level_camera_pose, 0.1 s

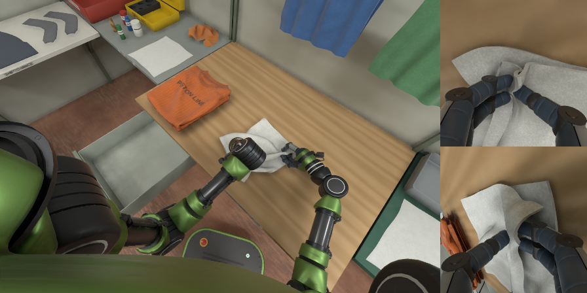R 270 721 383, -34 69 64, 26 72 -65, 5, tips 0 -11 145, 12 10 146, -12 11 146. L 84 730 344, 13 99 6, -42 0 91, 1, tips 0 9 143, 12 -8 145, -12 -10 145. Base. Head 15 60. Camera 1557, 0 87 50, 100 0 0
R567680346466569564526572435005t500500500i500500500m500500500 L521682336513599506458500591001t500500500i500500500m500500500 B500500500 E500500

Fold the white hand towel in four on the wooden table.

R568680345466569564526572435018t500493500i500506500m500505500 L521683335513599506458500591015t500509502i500492501m500493501
